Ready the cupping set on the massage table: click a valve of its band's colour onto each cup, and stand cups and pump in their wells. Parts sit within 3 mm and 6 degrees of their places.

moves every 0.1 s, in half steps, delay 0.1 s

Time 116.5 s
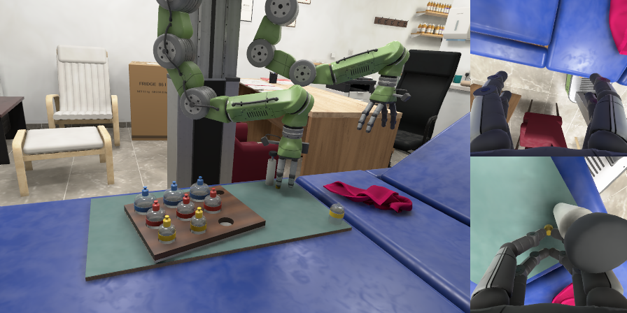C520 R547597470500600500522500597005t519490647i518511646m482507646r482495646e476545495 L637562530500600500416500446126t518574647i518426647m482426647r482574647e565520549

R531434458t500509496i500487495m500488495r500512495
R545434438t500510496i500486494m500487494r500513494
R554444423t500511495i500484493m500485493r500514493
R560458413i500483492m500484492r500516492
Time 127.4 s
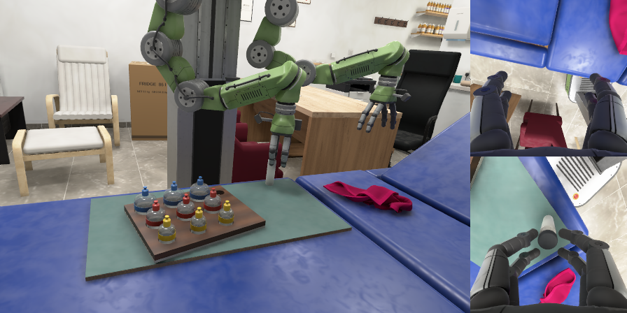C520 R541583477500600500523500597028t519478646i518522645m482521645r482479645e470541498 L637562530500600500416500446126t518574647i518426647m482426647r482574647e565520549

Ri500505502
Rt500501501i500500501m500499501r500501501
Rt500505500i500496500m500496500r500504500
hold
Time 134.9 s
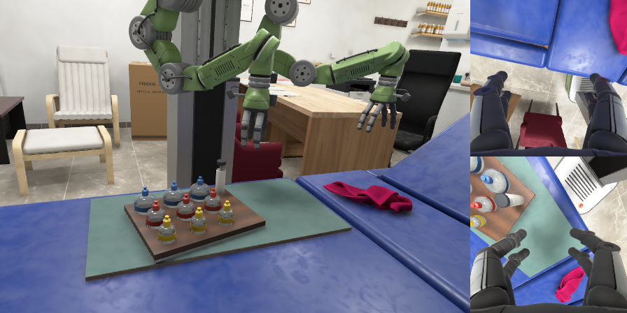C520 R519564464500600499524501597069t519457647i518542647m482542647r482458646e457529502 L637562530500600500416500446126t518574647i518426647m482426647r482574647e565520549

R533510539
R515508521
hold
Re490460505
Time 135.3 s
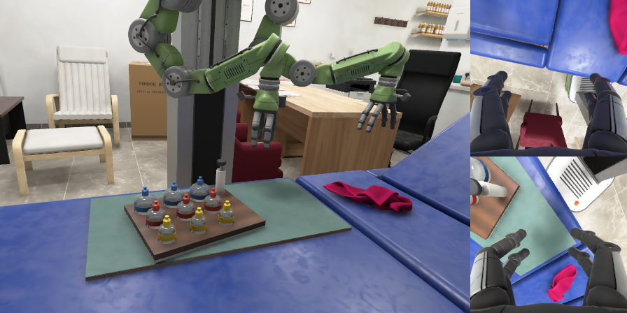C520 R527566473500600500524500597069t519457647i518543647m482542647r482457646e460531500 L637562530500600500416500446126t518574647i518426647m482426647r482574647e565520549

hold
hold
hold
hold
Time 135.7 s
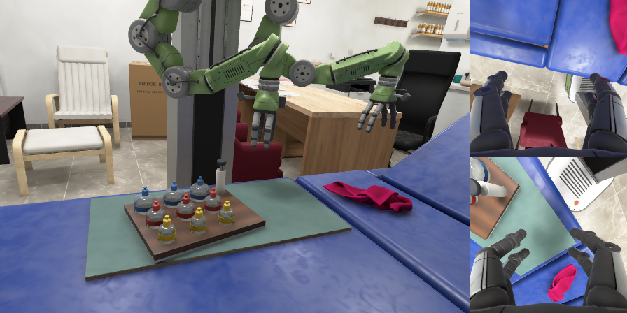C520 R527566473500600500524500597069t519457647i518543647m482542647r482457646e460531500 L637562530500600500416500446126t518574647i518426647m482426647r482574647e565520549

hold
hold
hold
hold
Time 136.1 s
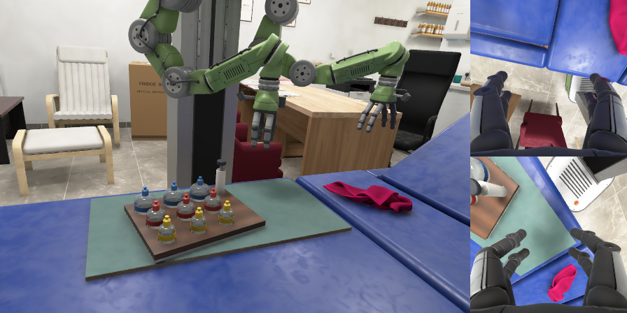C520 R527566473500600500524500597069t519457647i518543647m482542647r482457646e460531500 L637562530500600500416500446126t518574647i518426647m482426647r482574647e565520549

hold
hold
hold
hold
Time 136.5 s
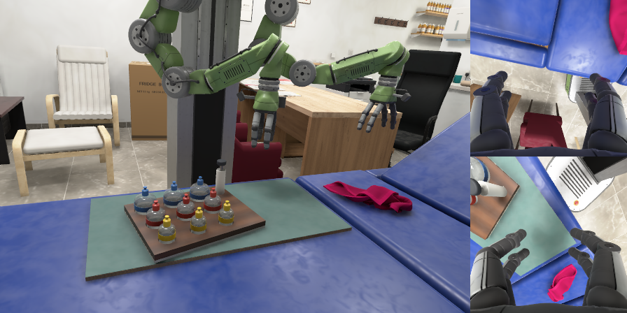C520 R527566473500600500524500597069t519457647i518543647m482542647r482457646e460531500 L637562530500600500416500446126t518574647i518426647m482426647r482574647e565520549

done
